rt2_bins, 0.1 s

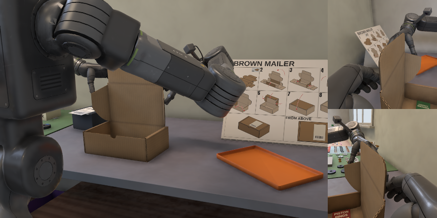R 515 -101 188, -32 56 -76, 57 76 32, 80, tips 15 -1 125, 21 94 126, 4 94 125, -13 94 122, -28 96 107. L 510 110 190, -29 -58 -76, -61 72 -32, 81, tips 15 2 124, 21 -94 125, 4 -94 125, -13 -94 122, -28 -96 107. Base. Camera -586 -718 427, 85 47 -22, 48 -88 -4

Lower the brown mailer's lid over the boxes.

0 124 135 128 129 127 119 44 128 128 128 128 128 128 128 128 128 128 128 128 128 128 128 125 120 127 127 126 137 42 128 128 128 128 128 128 128 128 128 128 128 128 128 128 128 128 128 128
